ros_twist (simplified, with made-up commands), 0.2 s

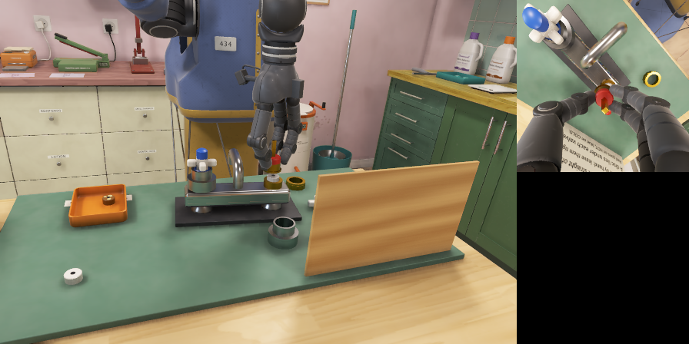R 719 -57 141, -2 2 -100, -67 74 3, 21, tips 0 -22 176, 15 20 178, -15 21 177. Base. Camera 1365 -271 410, -88 26 -41, 25 97 6

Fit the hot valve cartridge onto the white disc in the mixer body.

twist: {linear: {x: -0.032, y: 0.030, z: -0.010}, angular: {x: 0.00, y: 0.00, z: 0.00}}
gripper: {position: 0.006}
thumb: {thumb_x: 0.000, thumb_y: 0.000, thumb_z: 0.000}
index: {index_x: 0.000, index_y: 0.000, index_z: 0.000}
middle: {middle_x: 0.000, middle_y: 0.000, middle_z: 0.000}
cmd_vel: {linear: {x: 0.000, y: 0.000}, angular: {z: 0.00}}
